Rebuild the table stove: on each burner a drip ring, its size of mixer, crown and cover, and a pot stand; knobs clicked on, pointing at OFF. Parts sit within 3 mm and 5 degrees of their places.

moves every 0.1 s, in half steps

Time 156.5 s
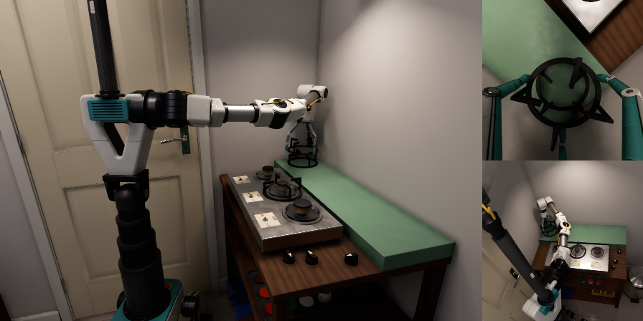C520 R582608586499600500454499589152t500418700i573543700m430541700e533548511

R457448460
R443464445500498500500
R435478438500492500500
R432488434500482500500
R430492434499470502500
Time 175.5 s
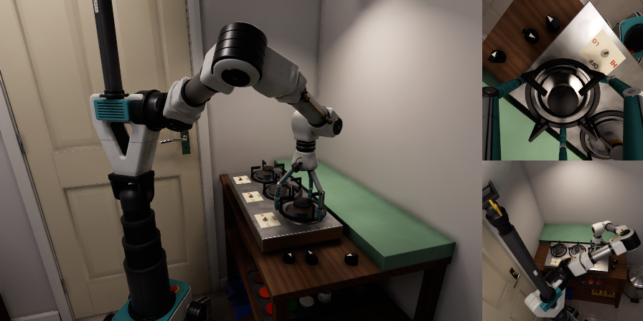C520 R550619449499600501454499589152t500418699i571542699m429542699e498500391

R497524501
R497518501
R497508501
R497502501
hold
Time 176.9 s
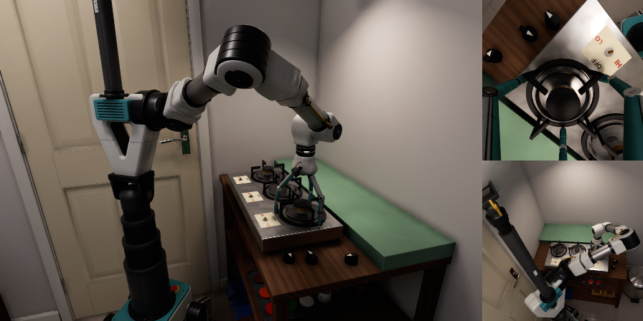C520 R550622449499600501454499589157t500415698i574543699m427544699e500501391

R497436501t500492500i506503500m494503500e478488490
R498416499t500492501i506503501m494503501
R498410499t500496501
R498416499m499500501
R497442501i500499500m500499500
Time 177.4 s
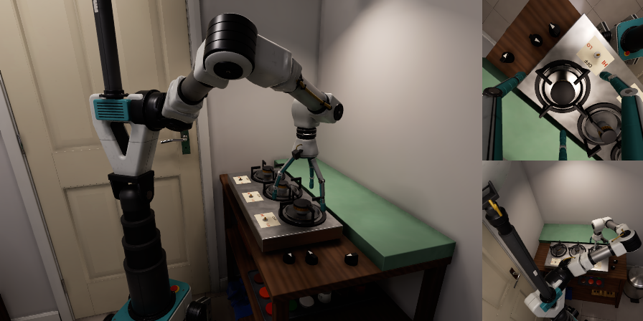C520 R550607449499600501454499589173t500407699i581547700m420547700e493496390

R499468502
hold
hold
hold
hold
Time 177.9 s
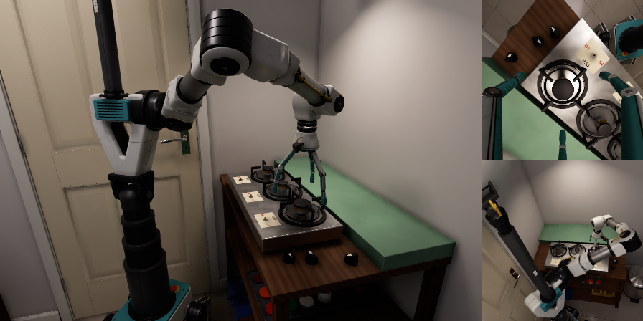C520 R550603449499600501454499589172t500407699i580546699m420546699e492494390

B497502499
B488507498
B474514497
B462521496
B453526494
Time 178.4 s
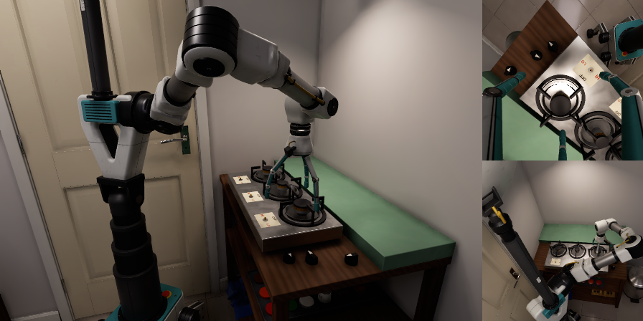C520 R540604438499600501455499589172t500407699i580546699m420546699e483494382

B448528493
B447528493
B450526493
B457522494
B468516495
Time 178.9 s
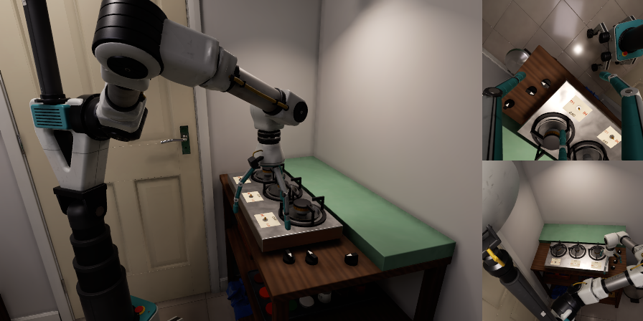C520 R516603415500600501457499590172t500407699i580546699m420546699e458494360

B481509497
R505502504
hold
hold
hold
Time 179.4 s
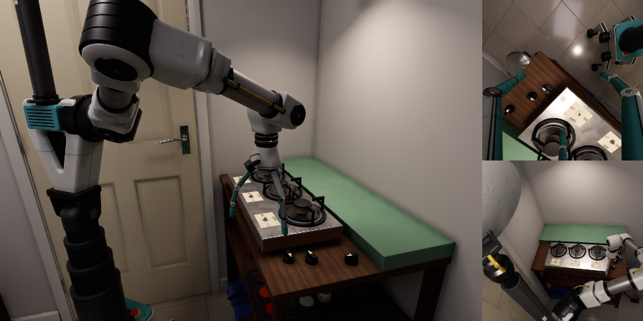C520 R515604413499600501458499591172t500407699i580546699m420546699e455495356

hold
hold
hold
hold
hold
hold
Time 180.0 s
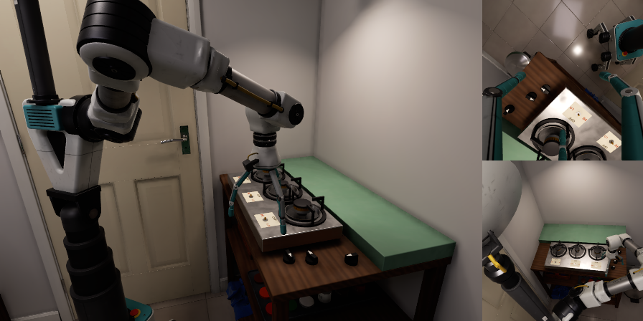C520 R514603413499600501458499591172t500407699i580546699m420546699e454494356

R518494496500508500500t500505500i496498500m504498500
R542490489500514500500t500510500i491495500m509495500
R572496482500520500500t500512500i490494500m510494500
R590512478500522500500t500512500i490494500m510494500
R583548480500524500500t500512500i490494500m510494500e567540521
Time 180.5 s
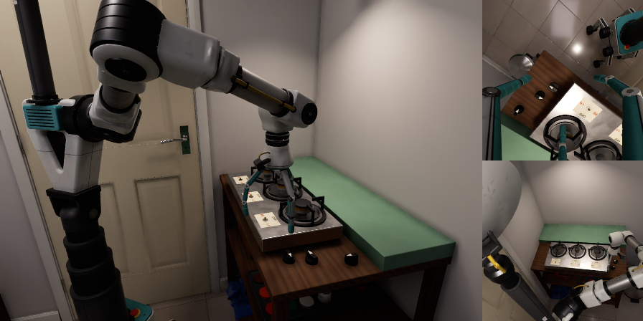C520 R522603411499600501465499594147t500420700i570540700m431540700e459496358

R565584484500522500500t500512500i490494500m510494500e568550519
R535604491499516497500t500512500i490494500m510494500e560554516
R514608496499510497500t500512500i490494500m510494500
R502592501t500512500i490494500m510494500
R497572501t500512500i490494500m510494500
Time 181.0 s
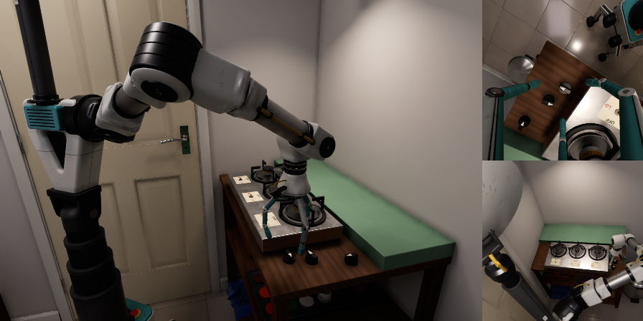C520 R532623408499600501477499597104t500443700i551529700m449529699e470504362

R497544501t500512500i489494500m510494500
R497522501t500512500i489494500m510494500
R497508501t500512500i489494500m510494500
Rt500512500i489494500m510494500
Rt500505500i491495500m510495500
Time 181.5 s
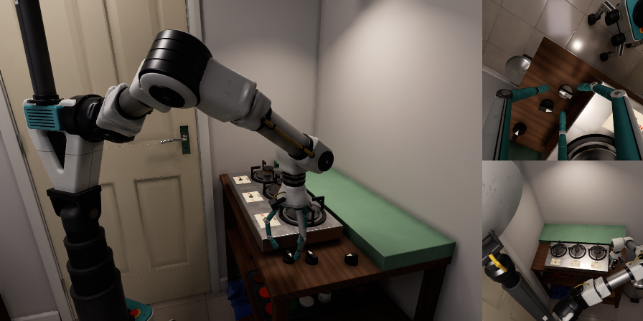C520 R532629408499600501477499597064t500464700i534519700m466520700e472506363

Rt500504500i496498500m504498500
Ri498499500
Rt500509498i492495498m508495498
R497500503t500503500i496498500m504497500
R495508509t500506499i492496499m508495499
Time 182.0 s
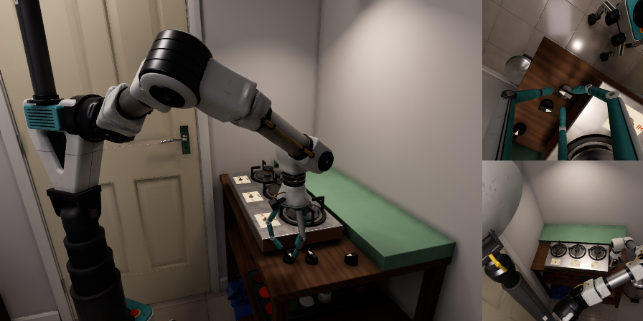C520 R532629408499600501477499597045t500472698i525514699m474515699e472506363

R492518510t500498501i502501501m499501501
R493526508
R496532505
R497532501e519526506
R497530501e519526506
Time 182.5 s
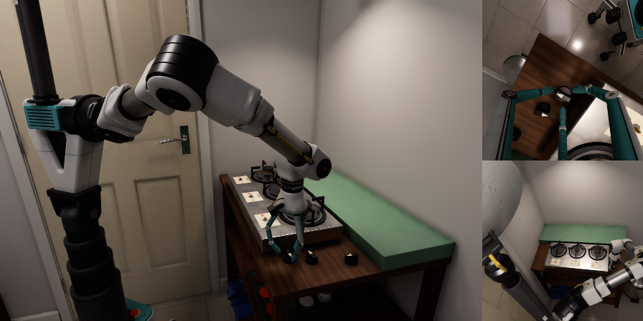C520 R532635409499600501477499597046t500470700i526515700m475515699e475508364

R497522501e514524503
R497514501
hold
R497502501
hold
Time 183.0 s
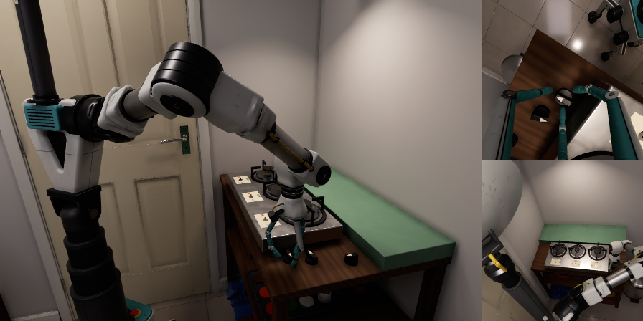C520 R532638410499600501477499597047t500470700i526515700m474515699e476510364

hold
hold
Rt500503500i497499500m502499500
Rt500505500i496498500m504497500
Rt500505500i496497500m504497500
Rt500505500i496497500m504498500
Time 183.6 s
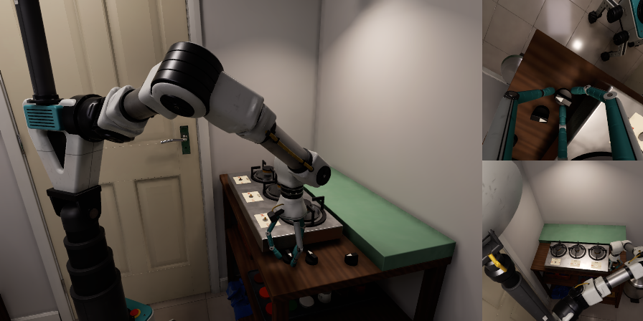C520 R532638410500600501477499597038t500475700i522513700m478512699e476510364

Rt500505500i496497500m504498500
Rt500505500i495498500m504498500
Rt500501500i499500500m501500500
Rt500505498i494496498m506496498
Rt500509497i488493496m512493496
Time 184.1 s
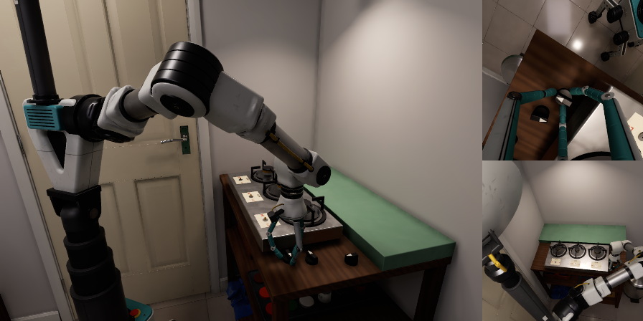C520 R532638410499600501477499597031t500479700i519511700m480512700e476510364

Rt500512496i484491494m516491494
R498494499t500511497
R498484499m515491495
R498468499t500510497
R497442501
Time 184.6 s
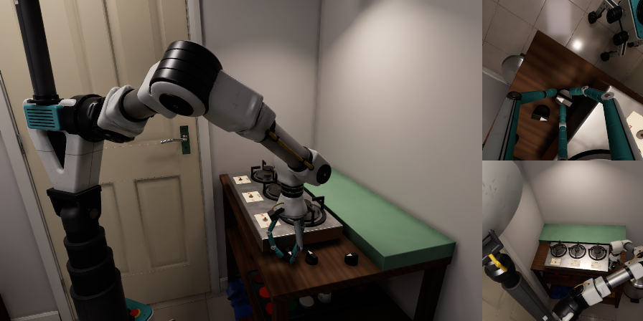C520 R532637409499600501477499597029t500480699i518511699m481511699e475510364

R497420501
R498394499e468470487
R497376501500498500500e463466485
R494368511500480500500e464470488
R487372525500456500500e471472492
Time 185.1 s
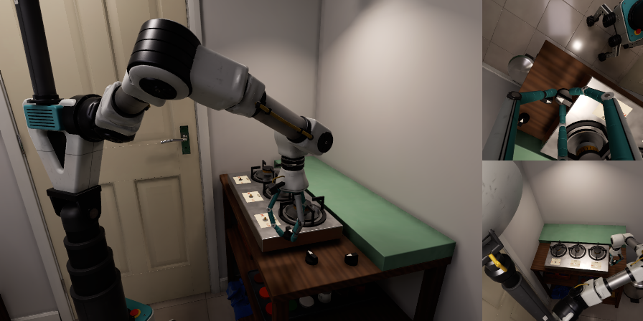C520 R532616410500600501475499597029t500480699i518511699m481511699e467502361

R476398557500432500500e492488499
R461430588500416500500e512502508
R453462613500406500500e534518518
R450486622500404500500e549526525
R450512620500402500500e561536531
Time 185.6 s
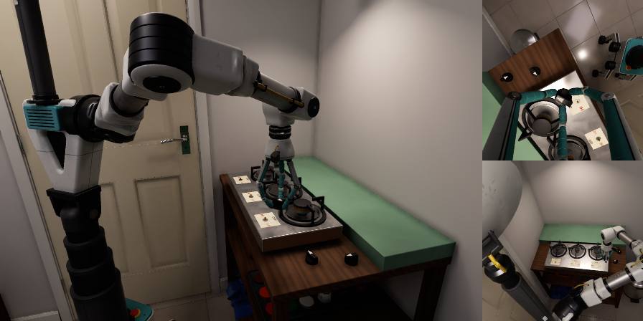C520 R525602427500600500426500568029t500480699i518511699m481511699e468501362

R452536608502406501500
R465560579502424501500
R478572545502446501500m516493495
R489566520
R494550506
